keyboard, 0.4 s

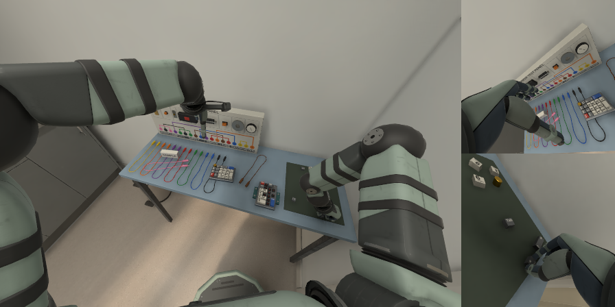R 396 665 255, -1 100 1, 99 1 -11, 6, tips 13 26 105, 13 51 106, 6 37 62, -8 34 55. L -93 324 429, 0 100 0, 13 0 -99, 81, tips 13 10 103, 18 -89 104, 3 -89 105, -11 -90 102. Base. Camera 684, 0 73 68, 100 0 0

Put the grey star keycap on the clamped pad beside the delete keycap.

R> a1 r20 x5 thumb -1 2 0 middle 0 0 -2 ring 0 0 -1
